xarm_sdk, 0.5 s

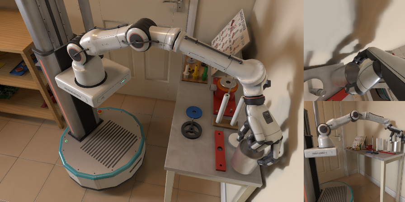R 897 33 883, -8 -16 -98, 90 -43 0, 87, tips 22 10 177, 34 118 178, 9 119 178, -14 58 81, -31 59 73. Base. Camera 840 -543 1594, -40 57 -71, 82 57 -1
arm.set_servo_cartesian([897.1, 32.6, 882.7, -179.7, 10.1, 64.7])
arm.set_gripper_position(540)
arm.move_thumb(21.6, 10.5, 176.7)
arm.move_index(34.1, 118.1, 177.9)
arm.move_middle(8.8, 118.5, 177.5)
arm.move_ring(-14.1, 58.2, 80.6)
arm.move_little(-30.7, 58.6, 73.0)
base.move(0.0, 0.0, 0.0)

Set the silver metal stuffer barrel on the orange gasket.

arm.set_servo_cartesian([896.0, 33.0, 910.8, -179.7, 10.1, 64.7])
arm.set_gripper_position(447)
arm.move_thumb(23.2, 38.5, 174.6)
arm.move_index(32.6, 103.6, 177.0)
arm.move_middle(8.5, 106.0, 175.6)
arm.move_ring(-14.9, 61.5, 79.0)
arm.move_little(-30.6, 59.5, 72.2)
